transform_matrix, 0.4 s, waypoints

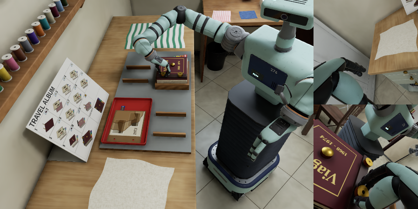R 415 -378 1014, -1 0 -100, -59 80 0, 18, tips 13 24 104, 21 53 106, 5 55 105. L 497 259 1205, 0 0 -100, -100 0 0, 81, tips 13 10 103, 18 -89 104, 3 -90 105. Base. Camera 903 391 1798, -32 -58 -75, -82 56 -8
right matrix: -0.805 -0.594 -0.010 0.415 -0.594 0.805 -0.003 -0.378 0.010 0.003 -1.000 1.014; gripper: 0.018; thumb: 0.013 0.024 0.104; index: 0.021 0.053 0.106; middle: 0.005 0.055 0.105
left matrix: 0.001 -1.000 -0.002 0.497 -1.000 -0.001 -0.002 0.259 0.002 0.002 -1.000 1.205; gripper: 0.081; thumb: 0.013 0.010 0.103; index: 0.018 -0.089 0.104; middle: 0.003 -0.090 0.105
base: 0.000 0.000 0.000

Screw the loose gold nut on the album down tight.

right matrix: -0.952 0.305 -0.009 0.415 0.305 0.952 0.001 -0.378 0.009 -0.002 -1.000 1.013; gripper: 0.003; thumb: 0.016 0.047 0.095; index: 0.018 0.040 0.101; middle: 0.005 0.043 0.100
left matrix: 0.002 -1.000 -0.001 0.497 -1.000 -0.002 -0.002 0.259 0.002 0.001 -1.000 1.205
